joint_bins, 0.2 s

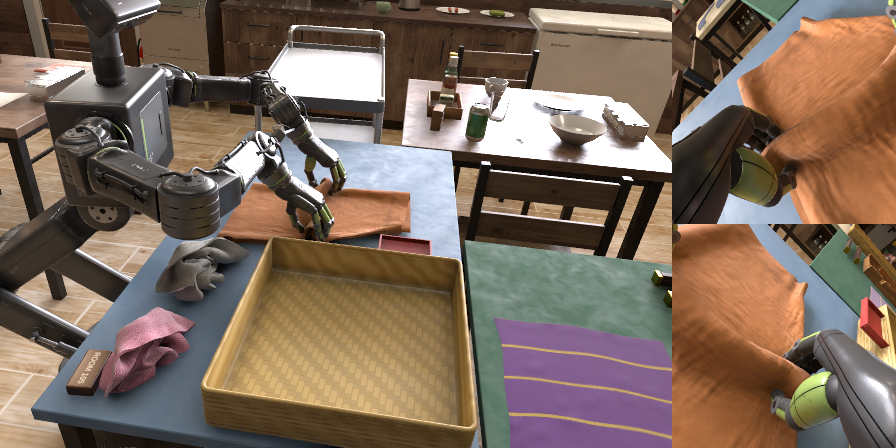R joints 95 44 -97 124 53 -81 87, 460 -129 17, 1 0 -100, 100 -4 1, 24, tips 17 37 120, 21 74 125, 4 78 124, -13 83 122, -26 82 111. L joints 79 37 -78 114 51 -80 62, 489 76 17, 1 0 -100, -97 25 -1, 23, tips 17 -38 120, 21 -75 125, 4 -78 124, -12 -83 122, -27 -85 109. Torso joints 241. Base. Camera 494 -1164 667, 3 85 -52, 100 0 5

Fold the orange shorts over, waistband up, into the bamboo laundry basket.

128 128 128 128 128 128 128 0 128 127 130 128 124 127 128 122 128 128 119 128 128 120 128 128 128 128 128 128 128 128 1 127 131 130 128 131 127 128 134 128 128 136 128 128 135 128 128 128 128 128
